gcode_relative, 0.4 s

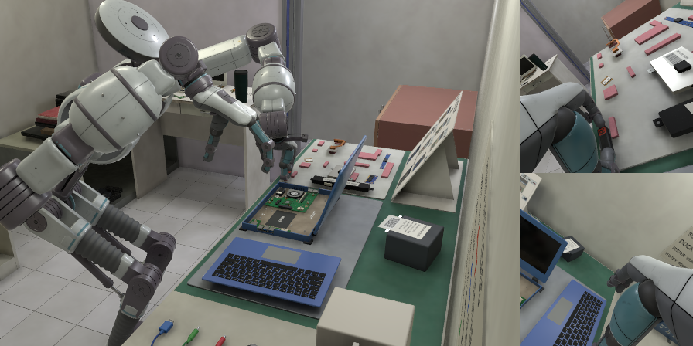R 560 -536 311, 1 0 -100, 97 -25 1, 119, tips 21 -14 152, 30 130 154, 6 130 155. L 646 34 12, 0 0 -100, -15 -99 0, 23, tips 25 -27 134, 25 -87 135, 9 -55 85. Base. Camera 718 -1581 754, -9 91 -41, 100 10 -1

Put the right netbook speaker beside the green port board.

T2 G91 G1 X-3.9 Y-22.0 Z33.4 A0.1 B0.1 C-15.4 S8.5
T2 M100 (thumb) -0.6 -1.0 -0.7
T2 M100 (index) 0.3 1.2 0.1
T2 M100 (middle) 0.0 0.0 -4.3
